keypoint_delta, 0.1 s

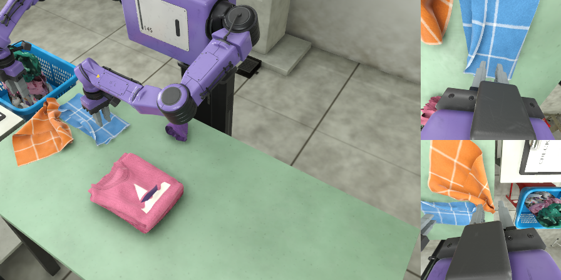R -652 895 985, 0 100 1, -92 0 40, 34. L -380 990 938, -1 100 -2, 68 2 73, 24. Base. Camera 1835, 0 76 65, 100 0 0

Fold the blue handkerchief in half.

R496499496502500506497500494 L491502508503500503496500497 B500500500
